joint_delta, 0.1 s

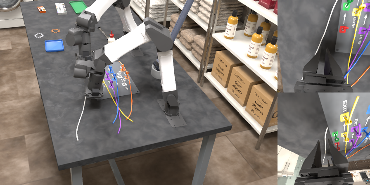R joints 38 29 84 55 77 -47, 387 -33 52, 3 31 -95, -100 6 -2, 27. L joints 12 12 113 44 73 100, 395 134 54, 13 -33 -94, -99 5 -15, 16. Camera 593 1332 940, -27 -76 -59, -95 30 6

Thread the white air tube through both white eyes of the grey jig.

R535527484472515574500 L423466525517502432500
